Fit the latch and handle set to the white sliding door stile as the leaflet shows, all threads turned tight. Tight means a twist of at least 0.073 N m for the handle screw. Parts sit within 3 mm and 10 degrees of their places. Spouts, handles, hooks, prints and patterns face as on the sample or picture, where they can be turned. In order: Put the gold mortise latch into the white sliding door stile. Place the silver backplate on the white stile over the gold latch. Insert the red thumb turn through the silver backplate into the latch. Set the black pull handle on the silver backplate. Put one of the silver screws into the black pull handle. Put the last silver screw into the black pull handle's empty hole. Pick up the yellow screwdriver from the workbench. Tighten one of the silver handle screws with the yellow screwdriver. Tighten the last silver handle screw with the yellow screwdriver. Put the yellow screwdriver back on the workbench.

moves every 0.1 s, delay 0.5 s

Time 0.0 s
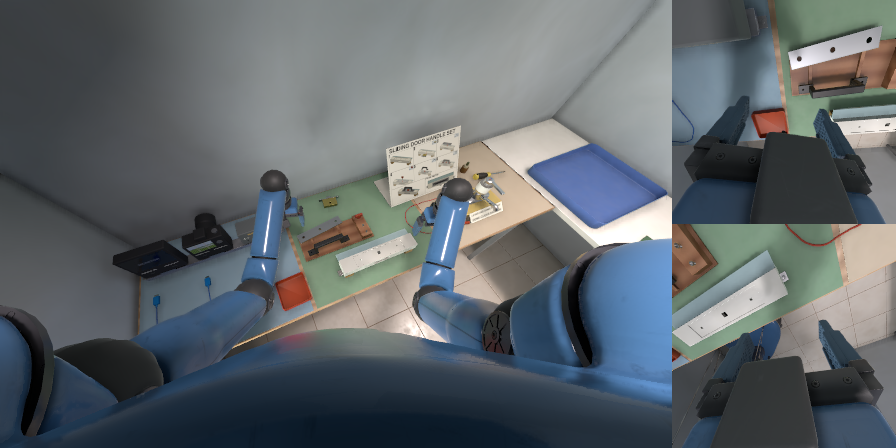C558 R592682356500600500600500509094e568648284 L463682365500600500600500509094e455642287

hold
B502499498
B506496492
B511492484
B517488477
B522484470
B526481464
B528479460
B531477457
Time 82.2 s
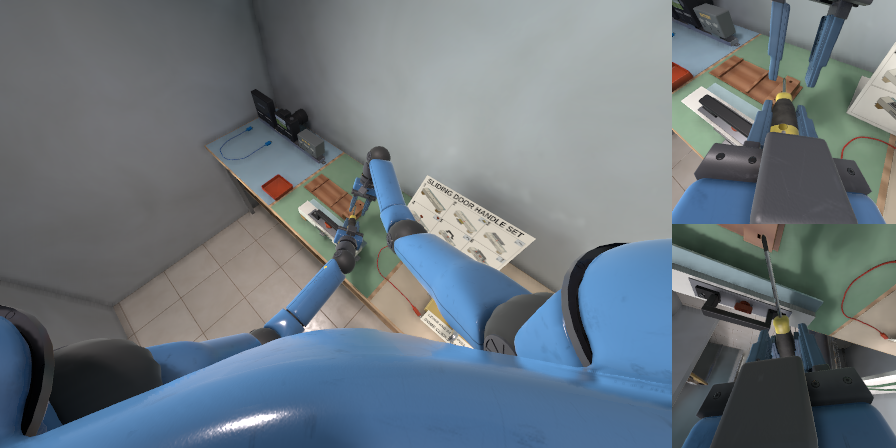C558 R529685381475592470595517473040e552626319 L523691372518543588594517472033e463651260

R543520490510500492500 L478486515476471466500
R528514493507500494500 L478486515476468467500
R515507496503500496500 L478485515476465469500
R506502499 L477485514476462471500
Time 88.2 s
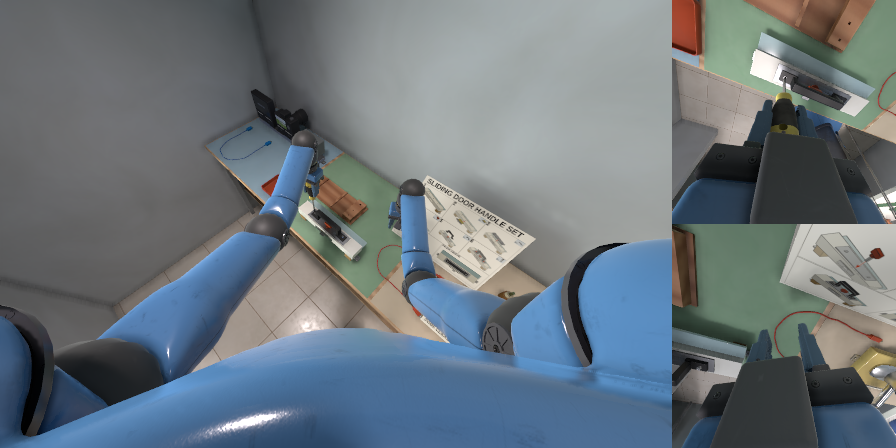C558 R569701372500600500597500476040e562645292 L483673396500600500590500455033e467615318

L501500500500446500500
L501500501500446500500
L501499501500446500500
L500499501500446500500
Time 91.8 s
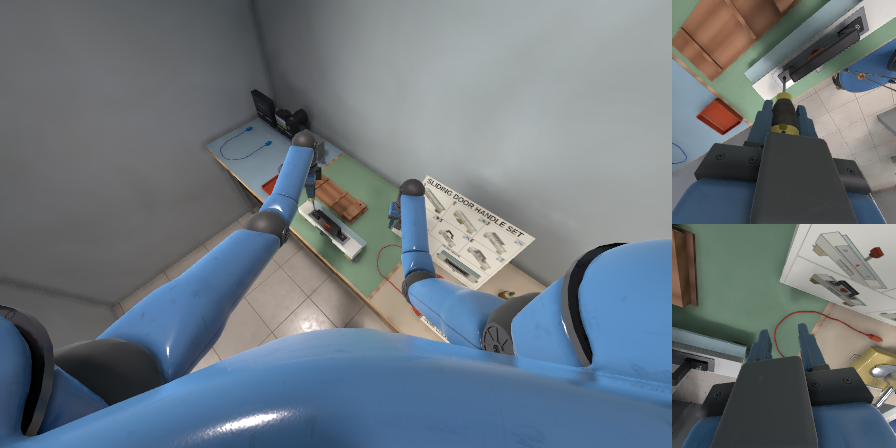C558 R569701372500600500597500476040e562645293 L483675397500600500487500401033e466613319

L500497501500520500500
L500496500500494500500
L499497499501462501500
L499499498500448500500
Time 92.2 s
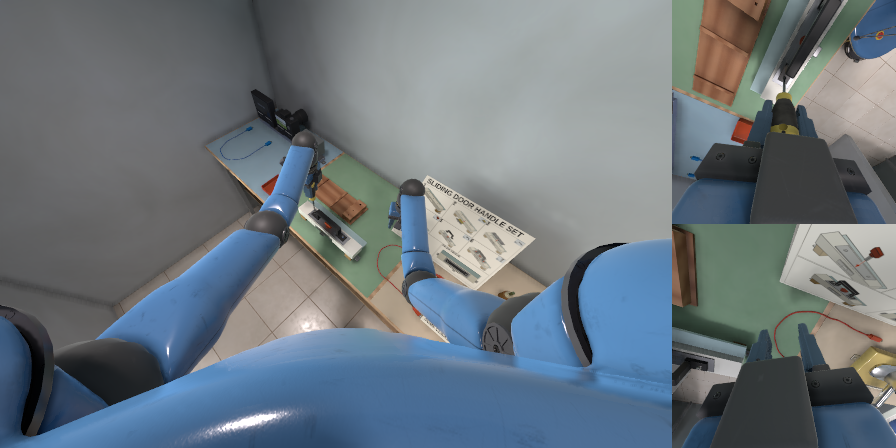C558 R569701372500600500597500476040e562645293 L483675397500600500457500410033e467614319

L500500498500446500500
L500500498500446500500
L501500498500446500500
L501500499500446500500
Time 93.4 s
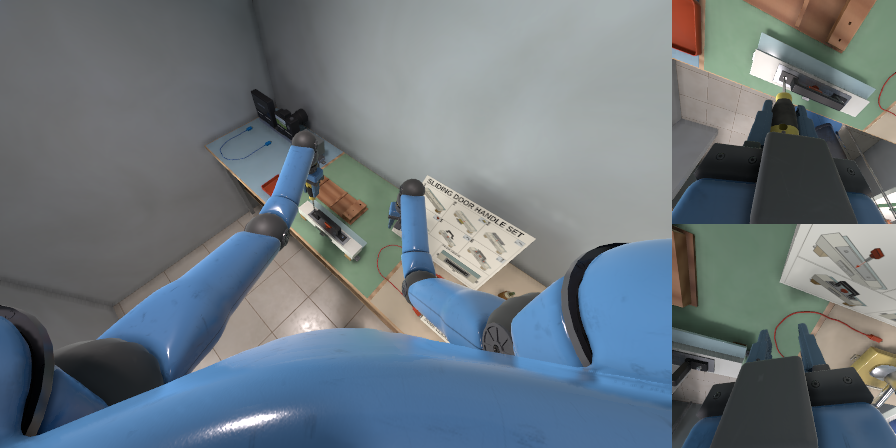C558 R569701372500600500597500476040e562645292 L483674396500600500589500455033e467615318

L501499500500446500500
L501499501501446500500
L500499501501446500500
L500500501500446500500
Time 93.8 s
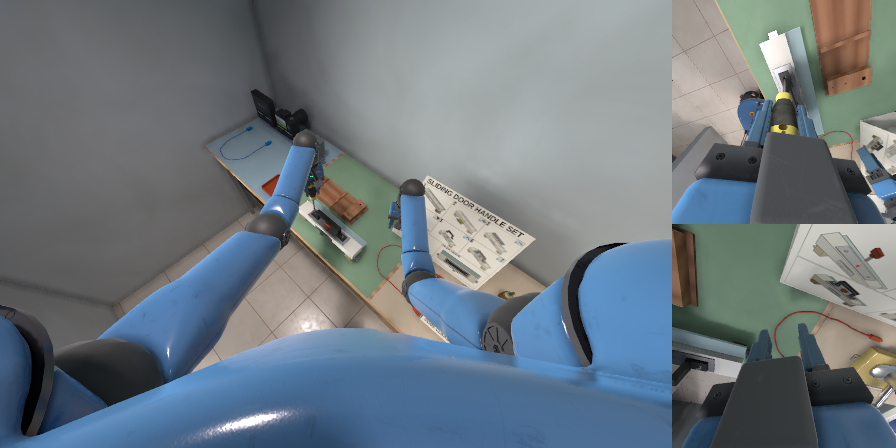C558 R569701372500600500597500476040e562645292 L484674396500600499594500535033e467614318

L500500501500445500500
L500499501500445500500
L499499501500446500500
L499499501500446500500
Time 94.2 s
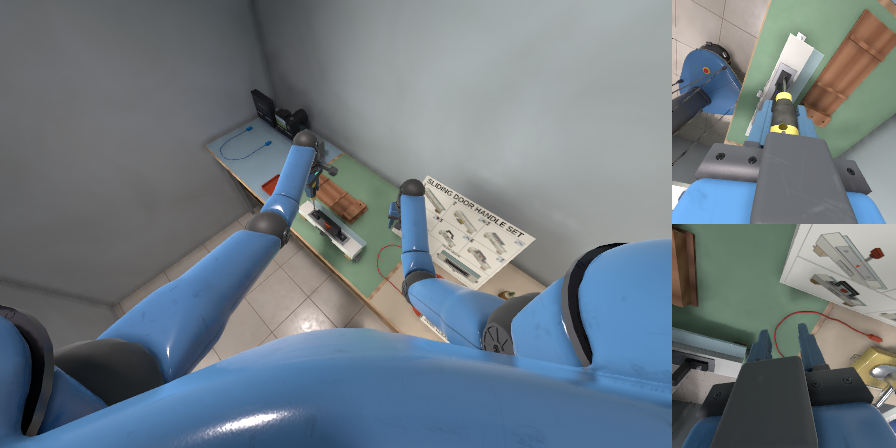C558 R569701372500600500597500476040e562645292 L484674396500600500538500592033e467614318

L499500501500451500500
L500502501500481501500
L500505500500515501500
L501504499501540500500
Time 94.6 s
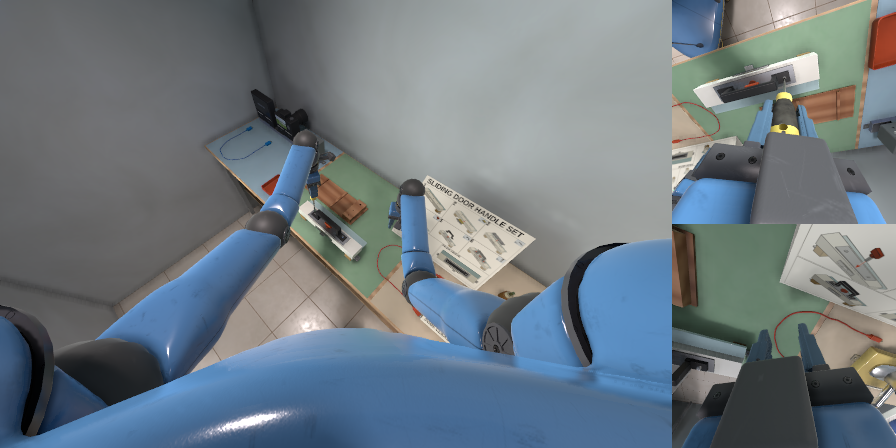C558 R569701372500600500597500476040e562645292 L484674397500600500458500591033e467613319

L501503498501553500500
L501503498500558500500
L500503499500560500500
L499503499500560499500
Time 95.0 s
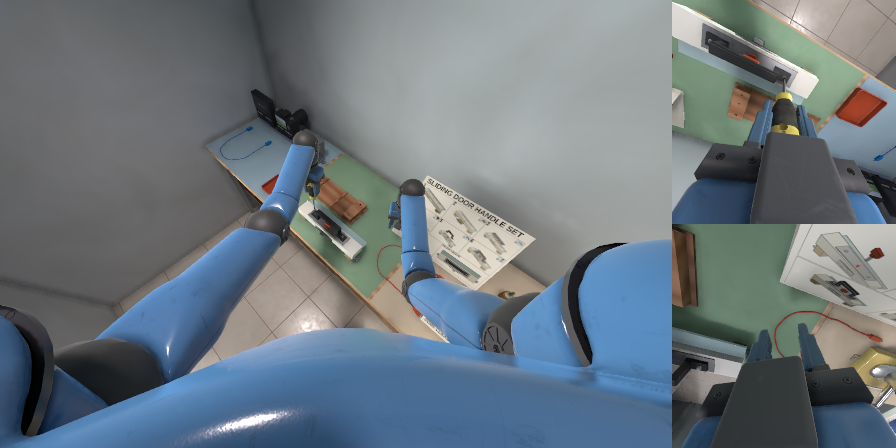C558 R569701372500600500597500476040e562645292 L484674397500600500414500551033e467612320

L499503499500560500500
L499504498500560500500
L499504499500560500500
L499504499500560500500
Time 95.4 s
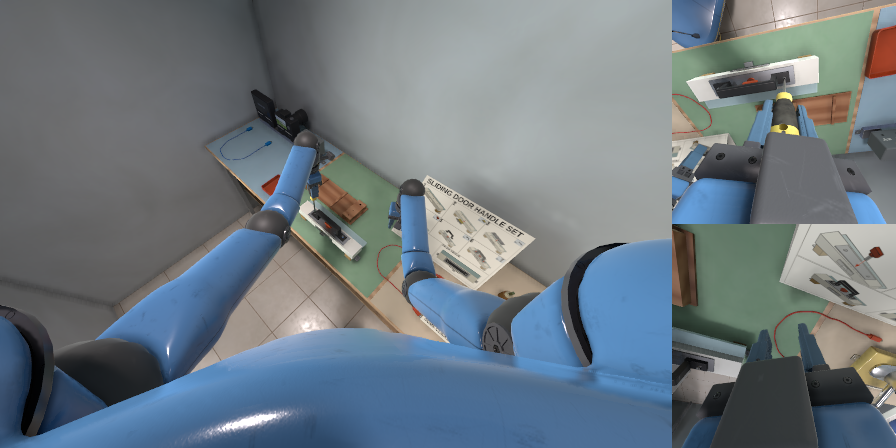C558 R569701372500600500597500476040e562645293 L485675397499600500469500595033e467613319

L498503499500560500500
L498503499500560500500
L498504500500560500500
L498503500500560500500
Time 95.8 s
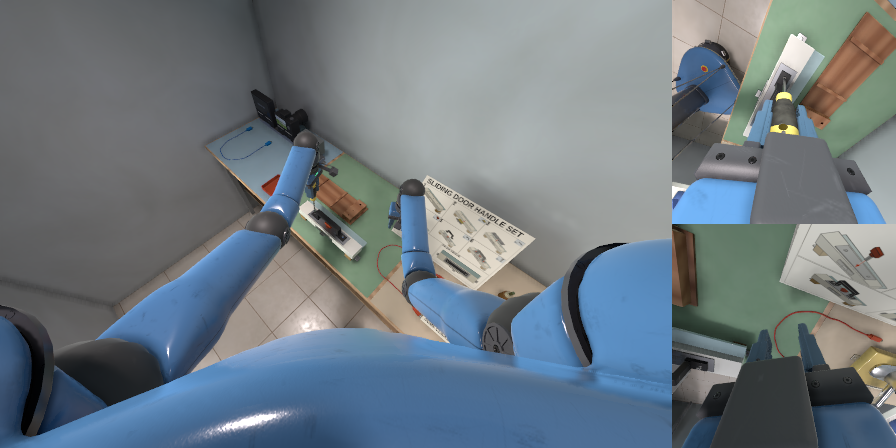C558 R569701372500600500597500476040e562645293 L484675397500600500555500584033e467614319

L498503500500560500500
L498503501500560500500
L498503501500560500500
L499503501500560500500
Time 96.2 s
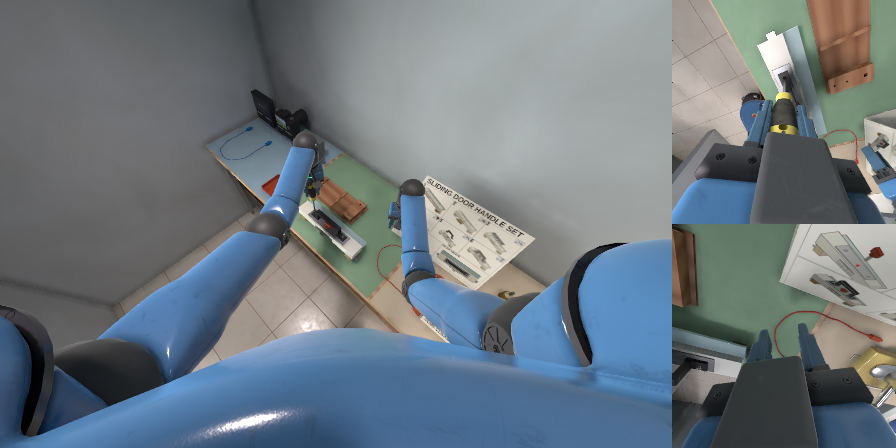C558 R569701372500600500597500476040e562645293 L484675396500600500600500509033e467614318

L499503501501560500500
L500503501501560500500
L500503502500556500500
L500503501500535500500
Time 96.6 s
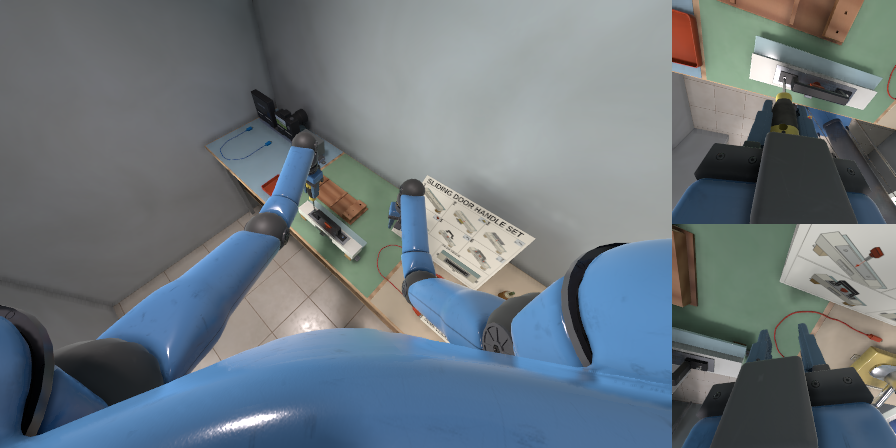C558 R569701372500600500597500476040e562645293 L483675396500600500570500428033e467614319

L499503500501513500500
hold
hold
L500500501500513500500
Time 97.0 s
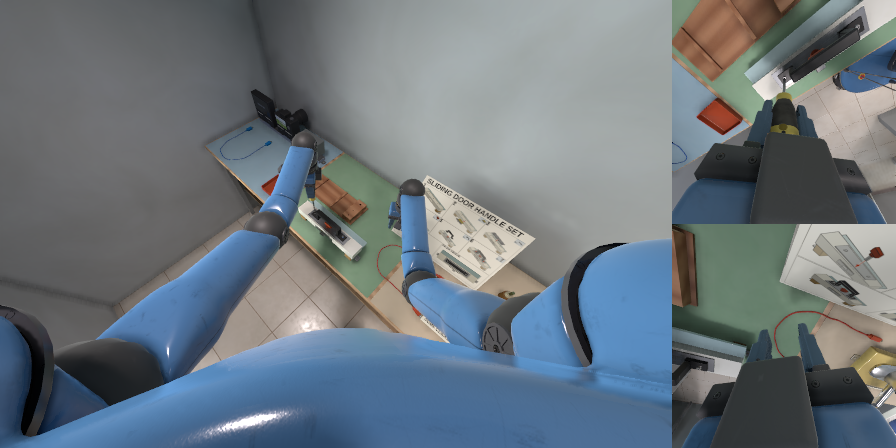C558 R569701372500600500597500476040e562645293 L483675397500600500487500401033e466614319

L500497501500520500500
L500497500500494500500
L500498499500462500500
L500499498500449500500
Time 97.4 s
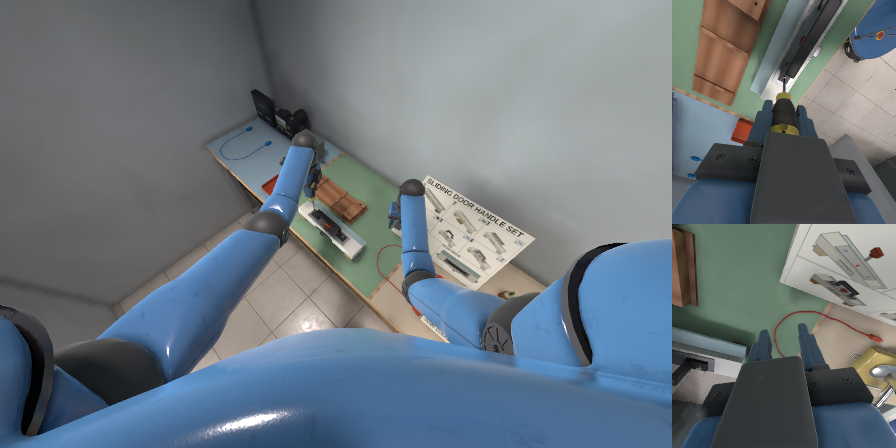C558 R569701372500600500597500476040e562645293 L483675397500600500457500410033e466614319

L499499498500446501500
L500499498500446501500
L501499498500446500500
L501500498500446500500
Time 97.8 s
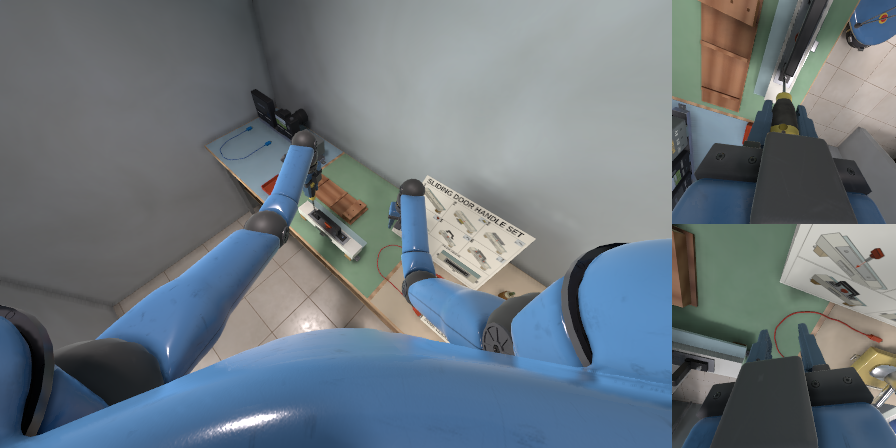C558 R569701372500600500597500476040e562645292 L483674397500600500451500413033e467614318

L500500499500446500500
L501500499500446500500
L501499499500445500500
L502499499500446500500
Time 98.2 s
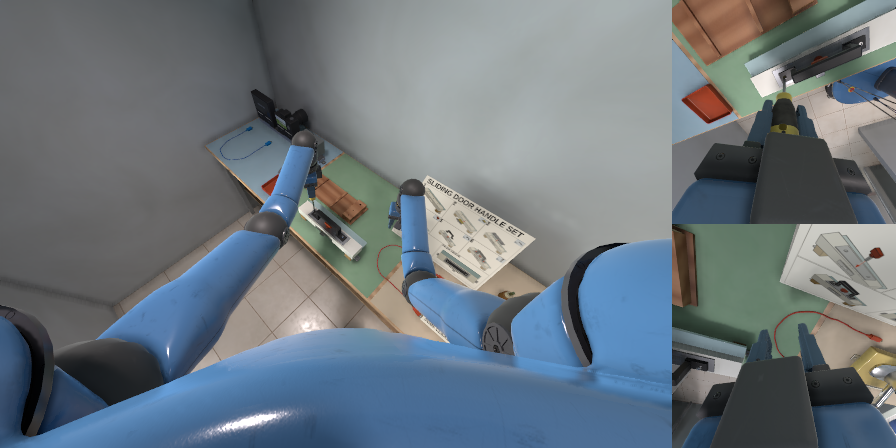C558 R569701372500600500597500476040e562645293 L483674397499600500528500404033e467614319

L502499500500446500500
L501500500500446500500
L501500500500446500500
L501500500500445500500
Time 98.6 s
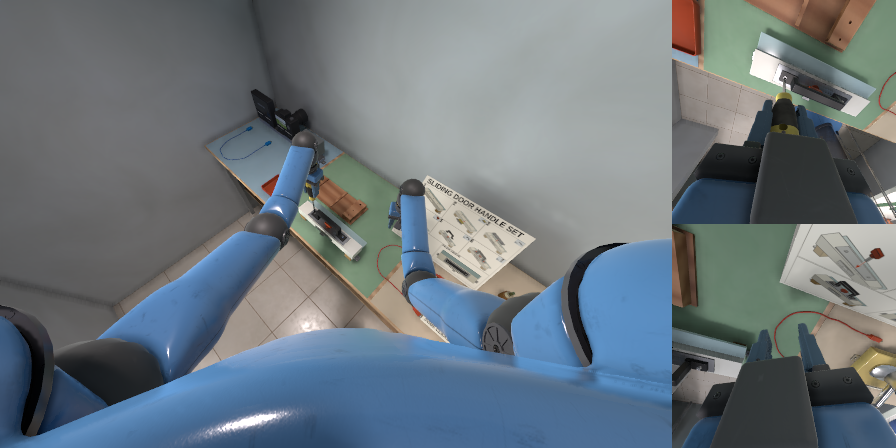C558 R569701372500600500597500476040e562645292 L483674396500600500589500455033e467615318

L501499501501446500500
L501499501501446500500
L501500501500446500500
L500500501500445500500
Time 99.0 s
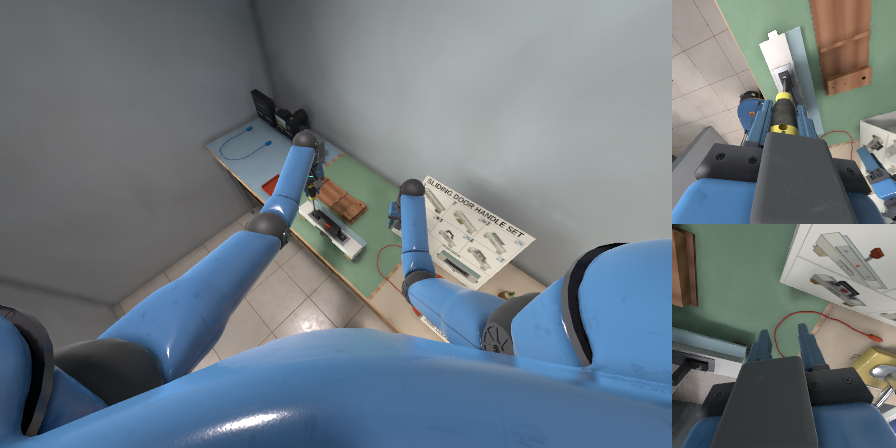C558 R569701372500600500597500476040e562645292 L484674396500600499594500535033e467614318

L500499501500445500500
L500499501500446500500
L499499501500446500500
L499499501500446500500
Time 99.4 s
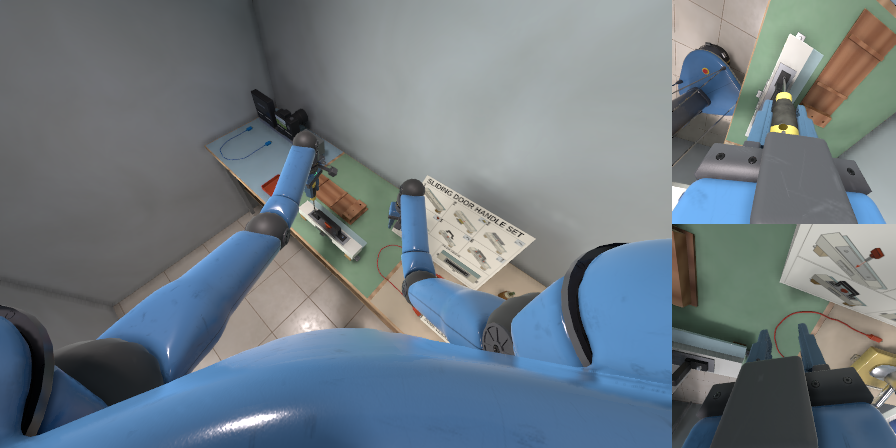C558 R569701372500600500597500476040e562645292 L484674396500600500538500592033e467614318

L499500501500451500500
L500503501500481501500
L500505500500515501500
L501504499500539500500
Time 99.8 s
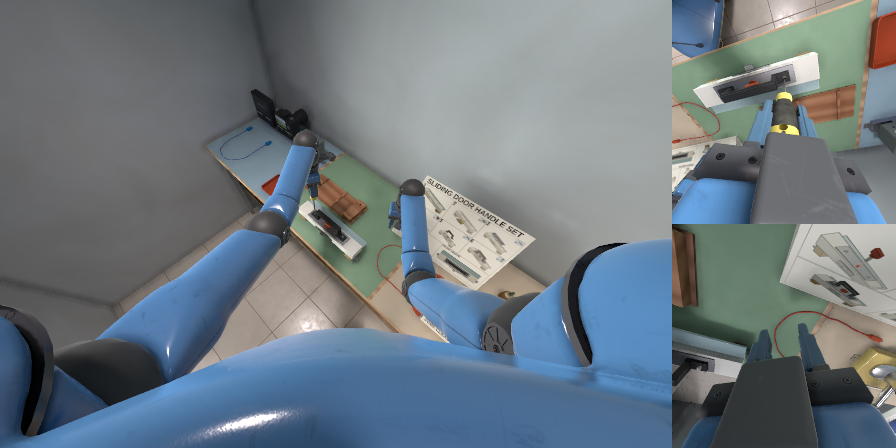C558 R569701372500600500597500476040e562645292 L484674397500600500458500591033e467613319

L500503499501550499500
L500504499500543500500
L500504499500529500500
L500504499500522500500
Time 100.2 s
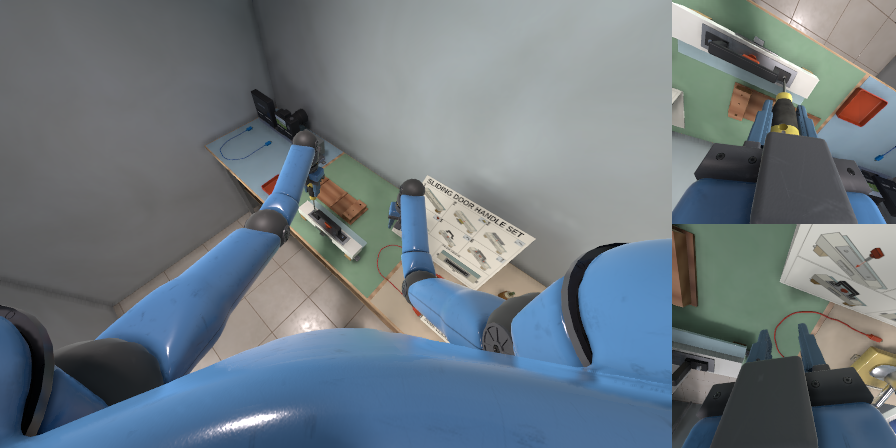C558 R569701372500600500597500476040e562645292 L484675397500600500414500552033e467612320

L500503499500520500500
L500503499500520500500
L500503499500523500500
L499504499500537500500
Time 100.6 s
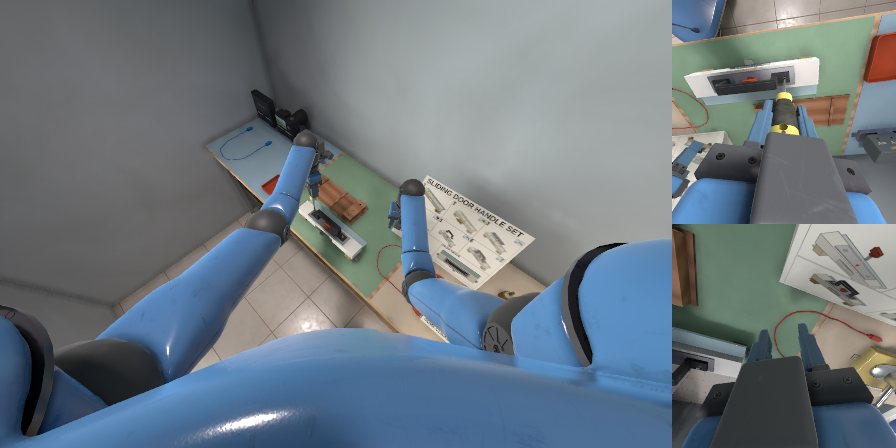C558 R569701372500600500597500476040e562645293 L484675397500600500459500591033e467612320

L499504498500552499500
L499504498500558499500
L499504499500560500500
L499504499500560500500
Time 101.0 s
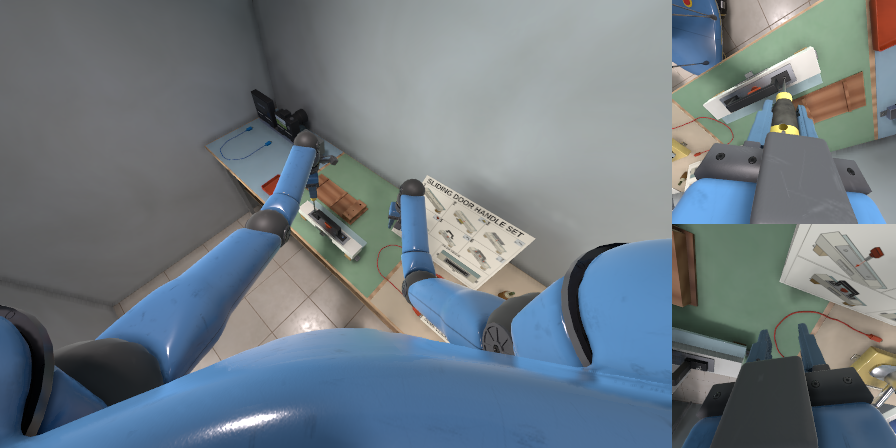C558 R569701372500600500597500476040e562645293 L485675397500600500489500599033e467613319

L498504499500560500500
L498504499500560500500
L498504499500560500500
L498504500500560500500
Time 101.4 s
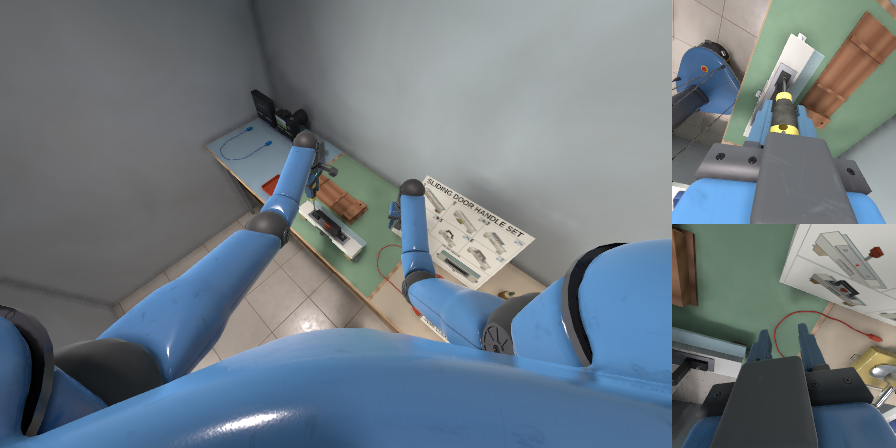C558 R569701372500600500597500476040e562645293 L484675397500600500555500584033e467614319

L498504500500560500500
L498504501500560500500
L498504501500560500500
L499504501500560500500
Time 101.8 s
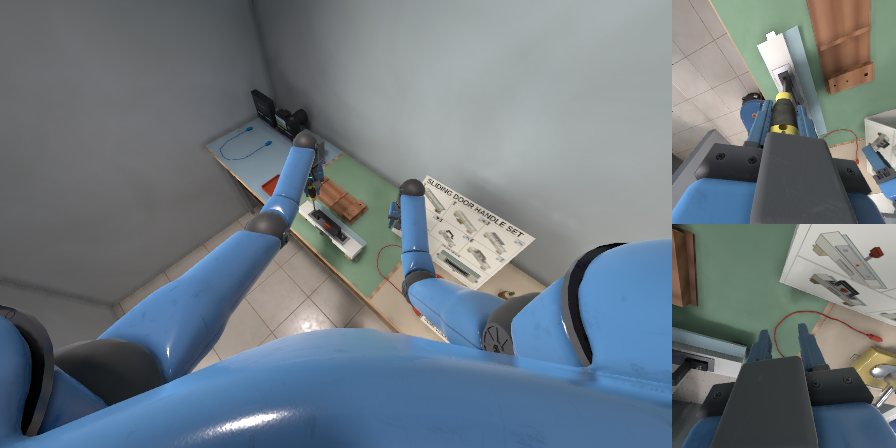C558 R569701372500600500597500476040e562645293 L484675396500600500600500509033e467614319

L499504501501560500500
L499504501501560500500
L500504502500556500500
L500504501500536500500
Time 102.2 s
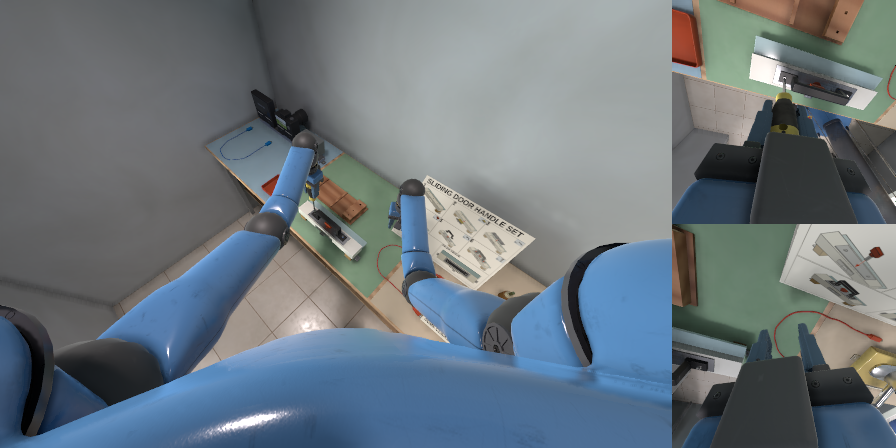C558 R569701372500600500597500476040e562645293 L483675397500600500570500428033e467614319

hold
hold
hold
L500500500500513500500
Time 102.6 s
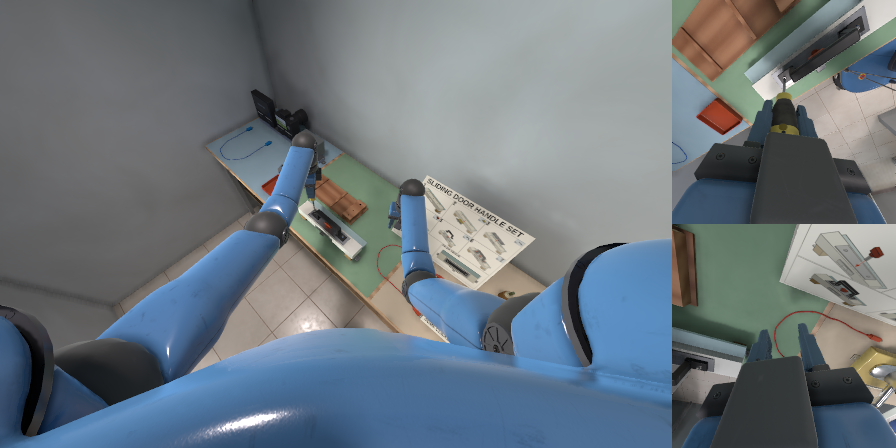C558 R569701372500600500597500476040e562645293 L483675397500600500477500403033e467613320

L500497501500520500500
L500497500500494500500
L499497499501463500500
L499499498501449500500
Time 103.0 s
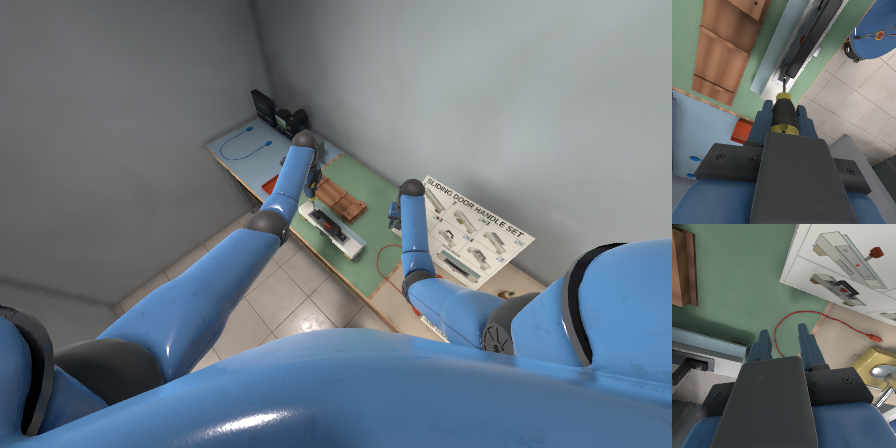C558 R569701372500600500597500476040e562645293 L483675397500600500457500410033e467613319

L500499498500446500500
L500500498500446500500
L500500498500446500500
L501500498500446500500
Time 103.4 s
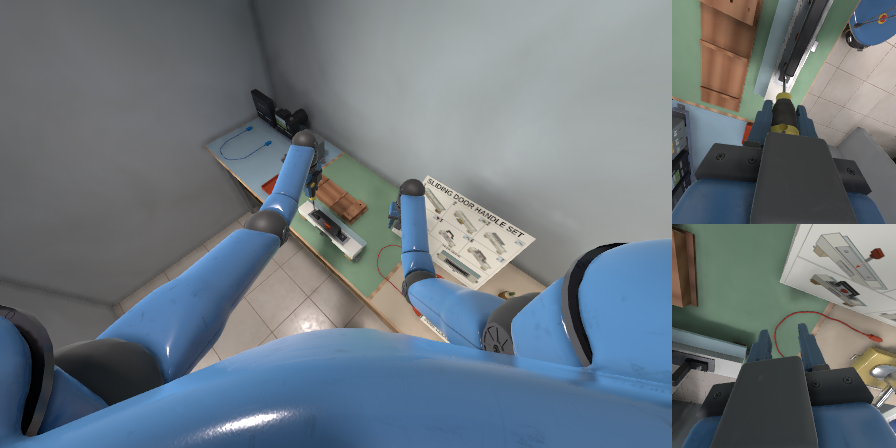C558 R569701372500600500597500476040e562645292 L483674397500600500451500413033e467613319

L501499499500446500500
L501499499500446500500
L501499499500445500500
L502500499500445500500
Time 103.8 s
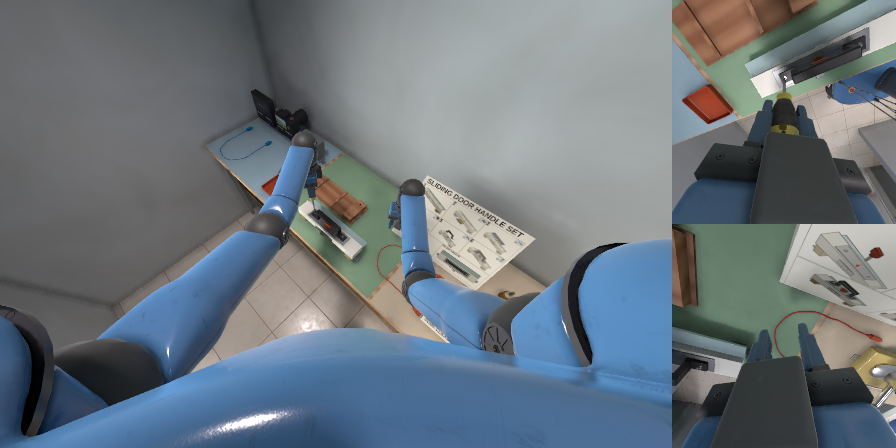C558 R569701372500600500597500476040e562645293 L483674397500600500528500404033e467614318

L502500500500446500500
L501500500500446500500
L501499500500446500500
L501499500500446500500
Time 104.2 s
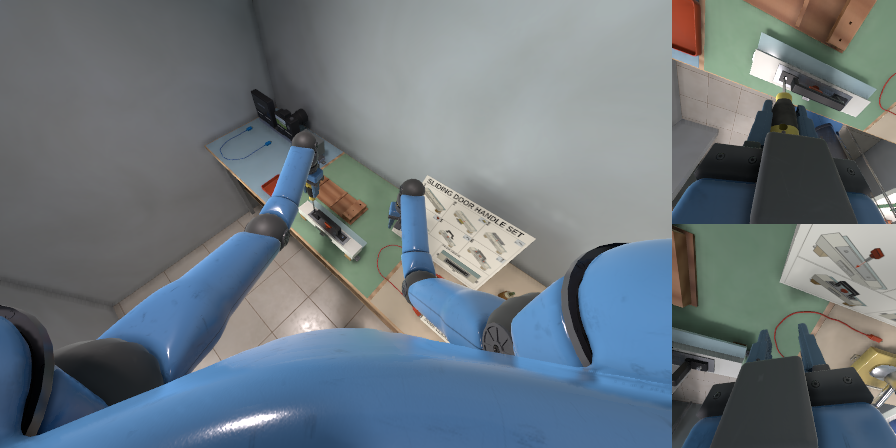C558 R569701372500600500597500476040e562645292 L483674396499600500589501455033e467615318

L501499501501445500500
L501500501501445500500
L501500501500446500500
L500499501500446500500
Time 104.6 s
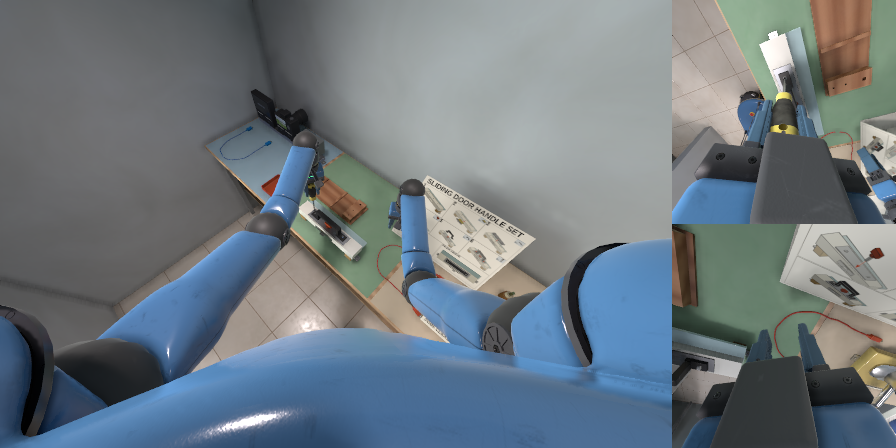C558 R569701372500600500597500476040e562645292 L484674396499600500594501535033e467614318

L500499502501446500500
L500500501501446500500
L499500501500445500500
L499499501500445500500
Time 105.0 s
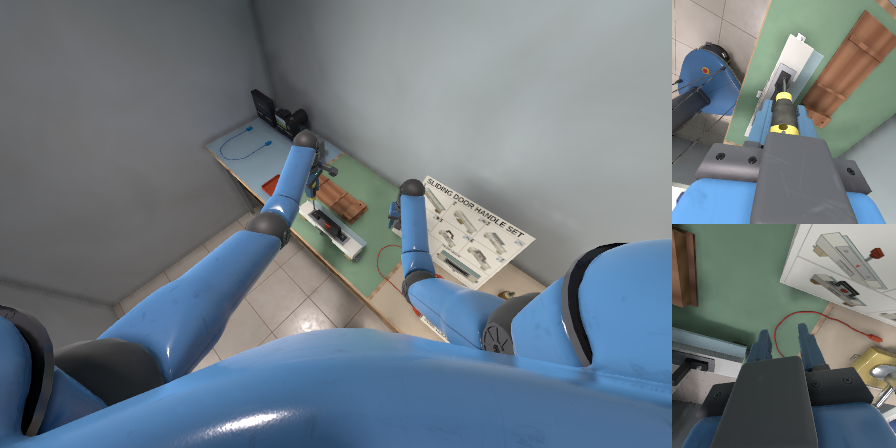C558 R569701372500600500597500476040e562645292 L484674396500600500538500593033e467614318

L499499501500452500500
L500503500500481500500
L500505499500514500500
L501504499500540500500
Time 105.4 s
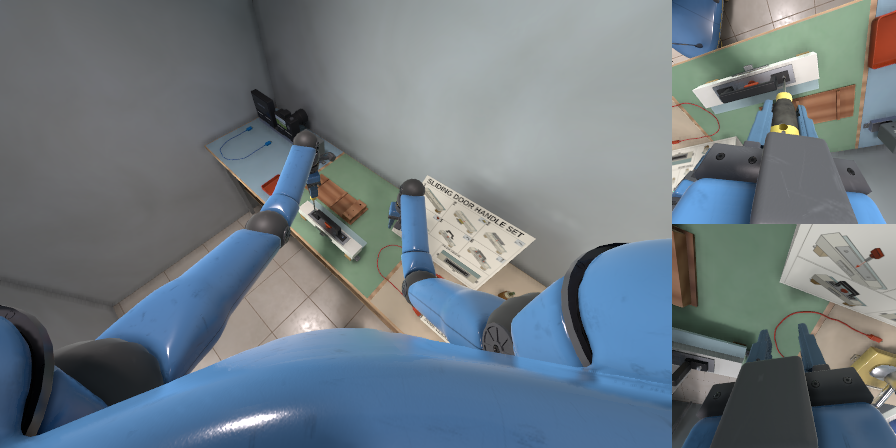C558 R569701372500600500597500476040e562645292 L484674397500600500449500586033e467613319

L501503499500551500500
L500504499500542500500
L500504499500529500500
L500504499500522500500
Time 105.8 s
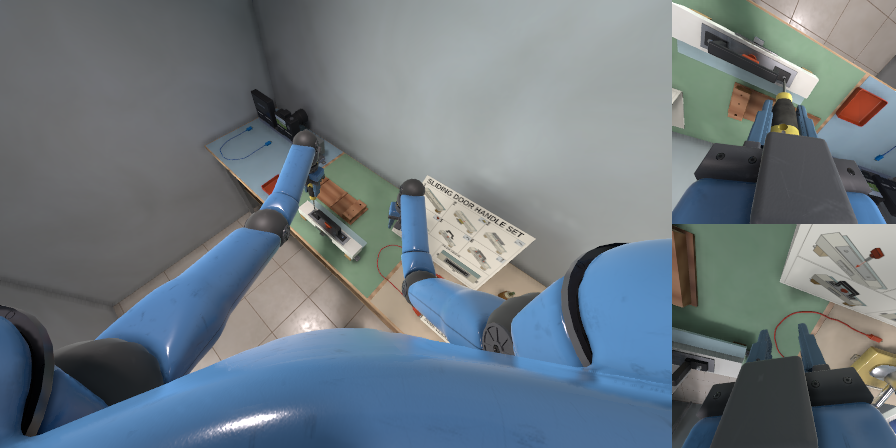C558 R569701372500600500597500476040e562645292 L484675397500600500414500551033e467612319

L500504499500520500500
L499504499500520500500
L499504499500523500500
L499504499500537500500
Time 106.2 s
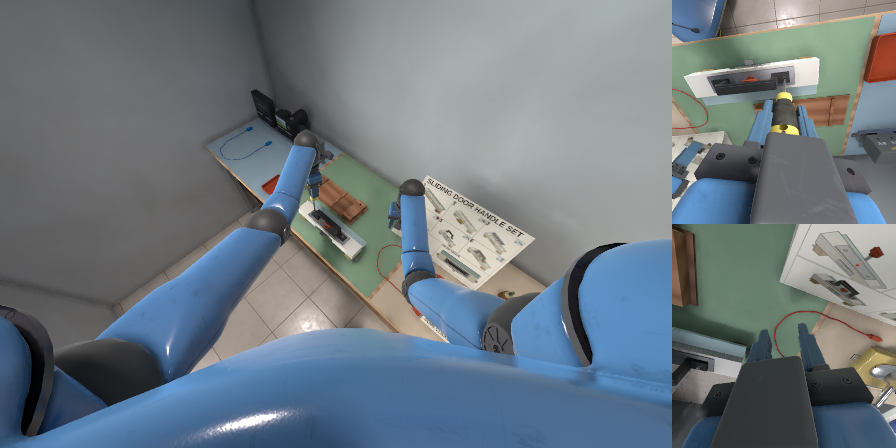C558 R569701372500600500597500476040e562645293 L484675397500600500463500593033e467612320

L499504498500552500500
L499504498500558500500
L499504499500560500500
L498504499500560500500
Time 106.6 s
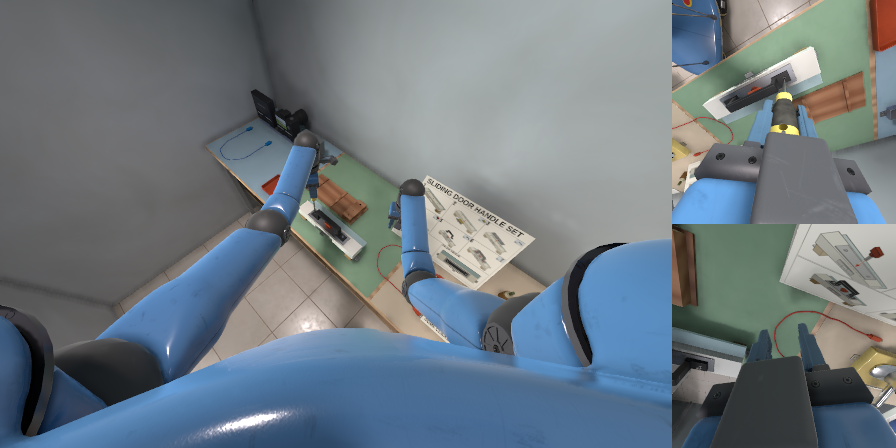C558 R569701372500600500597500476040e562645293 L485675397500600500489500599033e467613320

L498504499500560500500
L498504499500560500500
L498504500500560500500
L498504500500560500500
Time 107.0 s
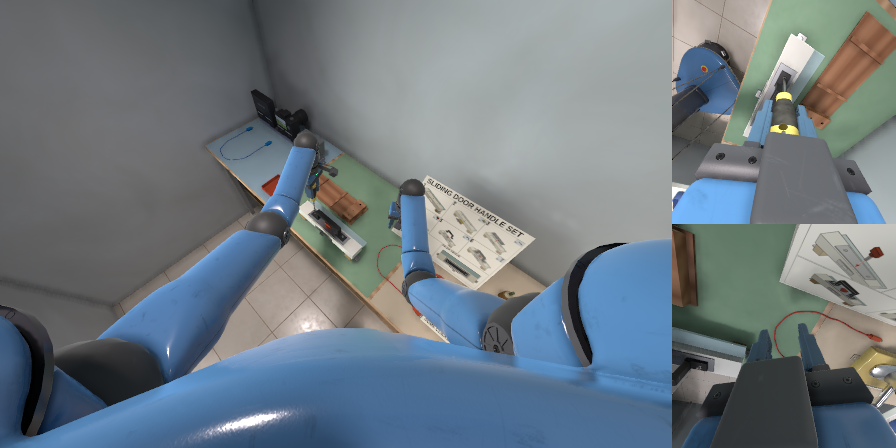C558 R569701372500600500597500476040e562645293 L484675397500600500555500584033e467614319

L498504500500560500500
L498504501500560500500
L499504501500560500500
L499504501500560500500
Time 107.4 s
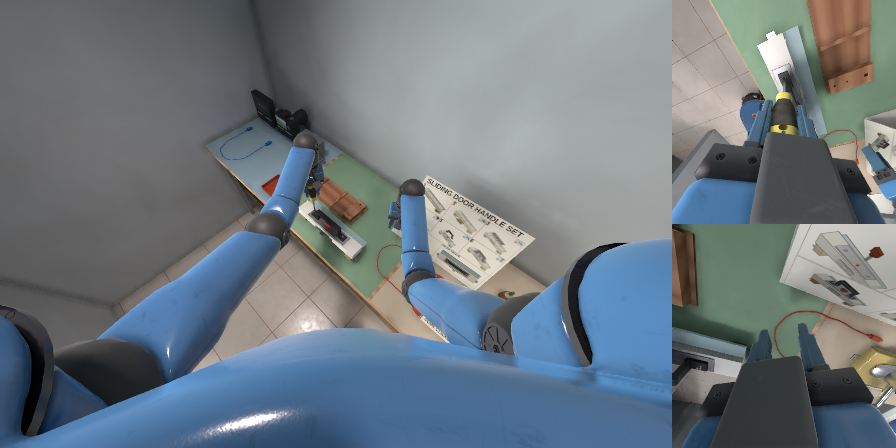C558 R569701372500600500597500476040e562645293 L484675396500600500600500510033e467614318

L499504501500560500500
L499504501500560500500
L500504501500556500500
L500504501500536500500
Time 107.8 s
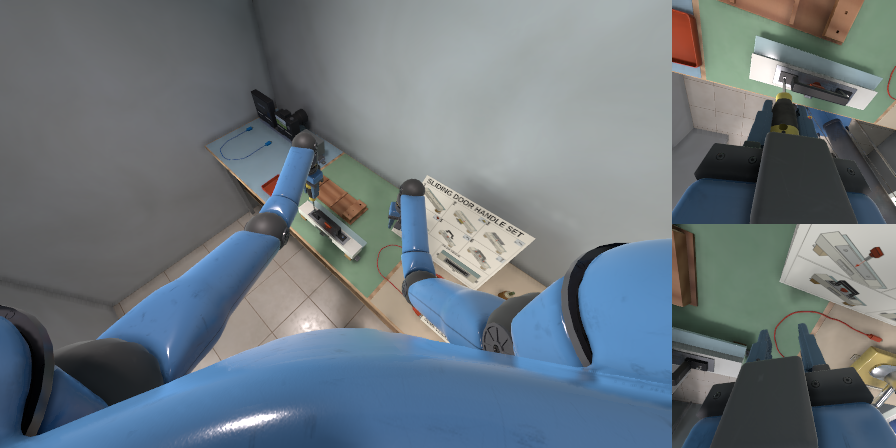C558 R569701372500600500597500476040e562645293 L483675397500600499561500421033e467614319

hold
hold
hold
L499500500501513500500
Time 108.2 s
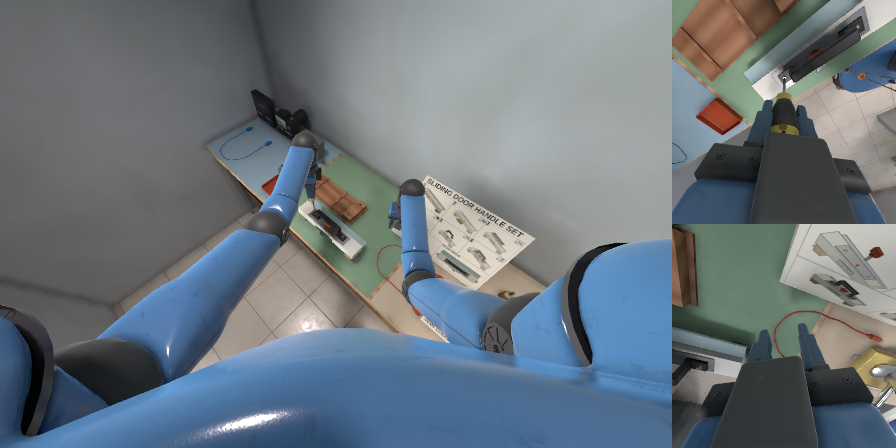C558 R569701372500600500597500476040e562645293 L483675397500600500488500401033e467613319

L500497500501520500500
L500497500500495500500
L499497499500463500500
L499499498500448500500
